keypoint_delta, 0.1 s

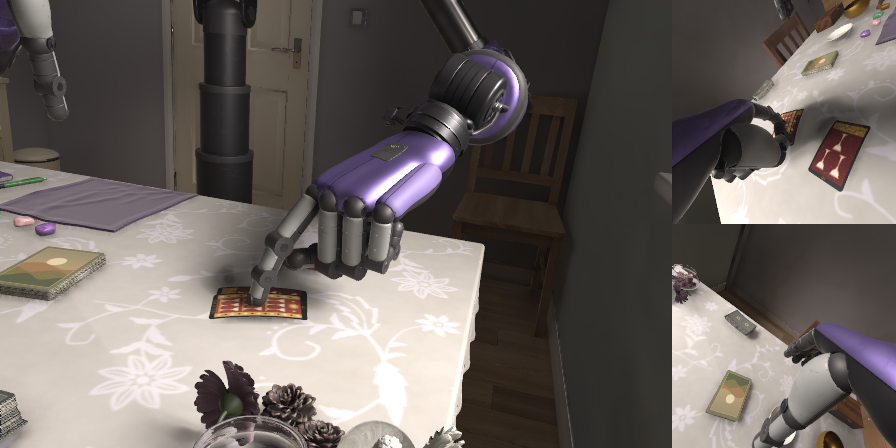R -423 116 699, 0 100 0, -31 0 -95, 168, tips 26 -18 216, 37 182 218, 7 183 219, -22 184 213, -49 181 180. L 24 327 679, -11 99 -9, 75 14 64, 0, tips 58 -136 166, 51 -194 211, 9 -71 112, -17 -66 103, -38 -66 96. Camera 1079, 2 32 95, 100 -7 0

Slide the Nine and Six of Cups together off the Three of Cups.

R500500499500500501500500501 L502502474501500501499500504i499504502m500500500r500500500l500500500
